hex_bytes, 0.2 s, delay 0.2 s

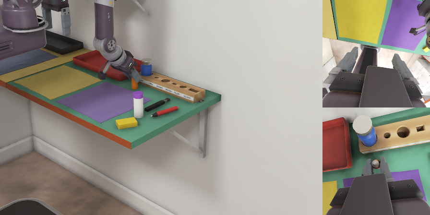R -101 717 1722, 42 77 48, 75 1 -67, 22. L -371 513 1681, 0 100 0, 75 0 -66, 94. Base. Camera 767, 0 44 90, 100 0 0

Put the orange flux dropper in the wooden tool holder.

8D38947497DB7EE841FFF800800800800800800000800800800
